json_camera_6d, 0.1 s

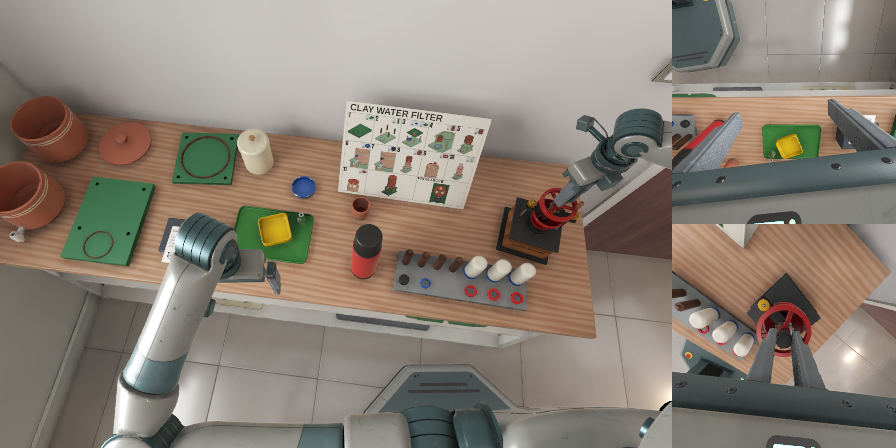R 547 -61 996, 0 40 92, 93 -34 14, 22. L -189 130 852, 0 40 92, -100 1 0, 128. Base. Camera 1827, 0 -40 -92
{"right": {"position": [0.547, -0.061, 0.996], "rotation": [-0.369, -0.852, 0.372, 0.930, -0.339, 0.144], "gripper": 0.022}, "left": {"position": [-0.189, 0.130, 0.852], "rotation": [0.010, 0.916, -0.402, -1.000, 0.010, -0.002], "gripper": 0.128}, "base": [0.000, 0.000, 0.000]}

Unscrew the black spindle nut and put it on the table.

{"right": {"position": [0.547, -0.062, 0.994], "rotation": [-0.782, -0.570, 0.250, 0.623, -0.719, 0.309], "gripper": 0.000}, "left": {"position": [-0.190, 0.130, 0.852], "rotation": [0.010, 0.916, -0.401, -1.000, 0.010, -0.002], "gripper": 0.128}, "base": [0.000, 0.000, 0.000]}
